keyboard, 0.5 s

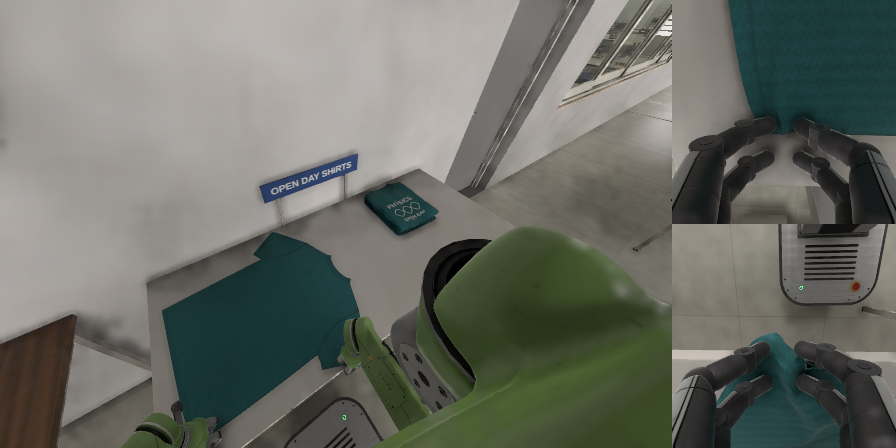R 61 864 201, 0 100 1, -82 0 -57, 21, tips 18 -20 146, 18 18 145, -18 20 146, -18 -19 146. L -363 864 1, 0 100 1, 82 0 57, 15, tips 18 16 145, 18 -15 145, -18 -17 146, -18 17 146. Base. Head -34 46. Camera 1679, 0 72 70, 100 0 0

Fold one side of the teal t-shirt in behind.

R> d4 w2 x21 thumb 0 -2 2 index 0 5 3 middle 0 6 4 ring 0 -6 3 L> d3 f1 w3 x15 thumb 0 -19 -8 index 0 27 -10 middle 0 27 -11 ring 0 -28 -11
